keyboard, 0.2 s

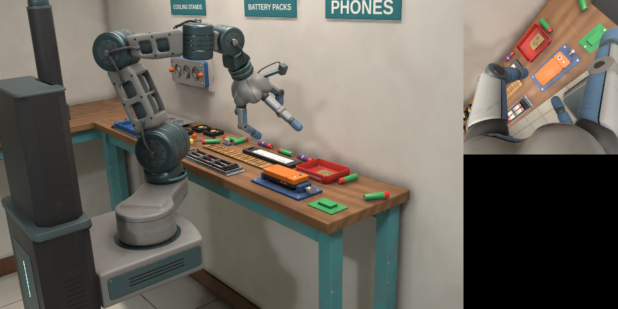R 79 358 1386, 38 88 28, -71 47 -52, 70, tips 0 -45 157, 124 0 138, 0 44 157, -124 0 138. Camera 1347, -2 30 95, 100 5 0

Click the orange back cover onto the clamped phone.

esc
